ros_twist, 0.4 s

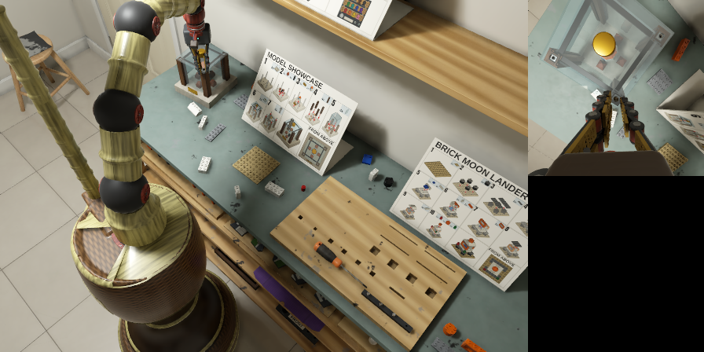R 552 444 189, 1 0 -100, 81 -59 1, 15. Base. Camera -65 -753 1298, 35 47 -81, 79 -61 -1

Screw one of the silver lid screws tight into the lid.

twist: {linear: {x: 0.013, y: -0.003, z: 0.003}, angular: {x: -0.03, y: 0.00, z: 2.24}}
gripper: {position: 0.015}
cmd_vel: {linear: {x: 0.000, y: 0.000}, angular: {z: 0.000}}
